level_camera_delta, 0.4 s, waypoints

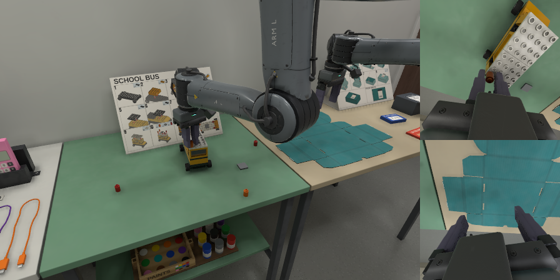R 444 366 894, 0 100 0, 80 0 60, 94. L -64 430 706, 0 100 0, 80 0 60, 21. Base. Camera 1332, 0 51 86, 100 0 0

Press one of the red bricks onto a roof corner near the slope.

L499487500500500500508
